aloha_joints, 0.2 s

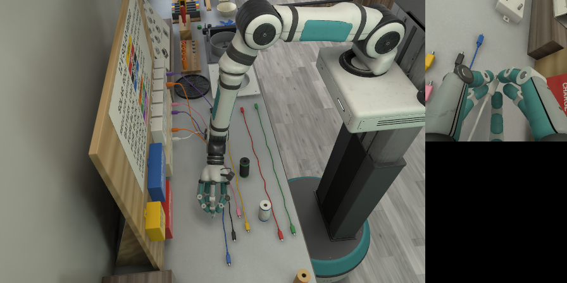R joints -7 71 97 -83 -50 124, 565 252 105, 14 78 -61, 90 -36 -24, 23, tips 0 -19 146, 18 -6 147, 11 15 146, -11 17 147, -19 -7 147. Torso joints 922. Base. Camera 561 767 1059, -1 -65 -76, -100 8 -5
[-0.120, 1.239, 1.685, -1.447, -0.864, 2.158, 0.15, 0.000, -0.019, 0.146, 0.018, -0.006, 0.147, 0.011, 0.015, 0.146, -0.011, 0.017, 0.147, -0.019, -0.007, 0.147, 0.922, 0.000, 0.000, 0.000]

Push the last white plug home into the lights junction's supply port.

[-0.117, 1.237, 1.687, -1.449, -0.865, 2.159, 0.05, 0.000, -0.019, 0.146, 0.018, -0.006, 0.147, 0.011, 0.016, 0.147, -0.011, 0.008, 0.144, -0.016, 0.000, 0.145, 0.922, 0.000, 0.000, 0.000]
